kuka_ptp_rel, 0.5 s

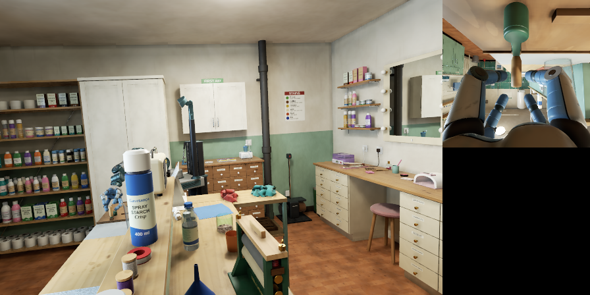R joints -22 -1 56 73 -35 -5 -69, 737 497 98, 40 80 -44, -49 60 63, 55, tips 0 -37 157, 37 0 157, 0 37 157, -37 0 157. Torso joints 587. Base. Camera 1055 2128 564, -58 -81 -10, -81 59 -6

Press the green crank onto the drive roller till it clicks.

PTP_REL {A1 0.19, A2 -0.23, A3 4.52, A4 -1.35, A5 -0.18, A6 -2.60, A7 -1.82}
GRIP(55.1)
